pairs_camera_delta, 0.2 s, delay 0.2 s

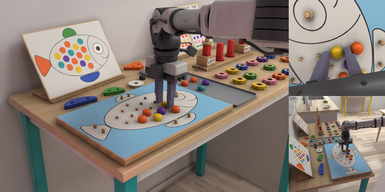R 57 14 962, 0 92 39, 69 29 -67, 31. Base. Camera 1200, -1 -92 -40

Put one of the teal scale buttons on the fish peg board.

position x=+18 y=-41 z=+9 rotation rx=-0.1 ry=+0.0 rz=-0.1
